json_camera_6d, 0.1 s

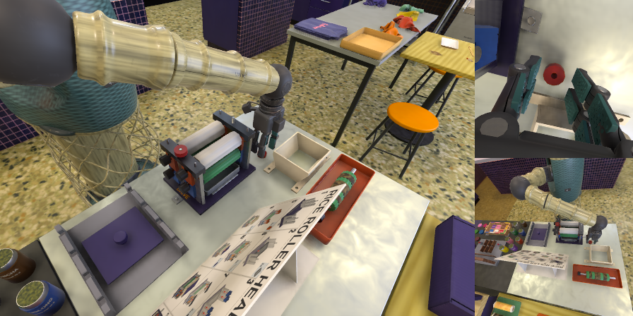R 85 -40 772, -5 68 73, 68 -51 52, 45. Base. Camera 1432, 5 -68 -73
{"arm": {"position": [0.085, -0.040, 0.772], "rotation": [-0.729, -0.524, 0.439, 0.682, -0.511, 0.523], "gripper": 0.045}, "base": [0.000, 0.000, 0.000]}

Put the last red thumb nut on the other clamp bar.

{"arm": {"position": [0.085, -0.037, 0.776], "rotation": [-0.729, -0.524, 0.439, 0.682, -0.512, 0.522], "gripper": 0.045}, "base": [0.000, 0.000, 0.000]}
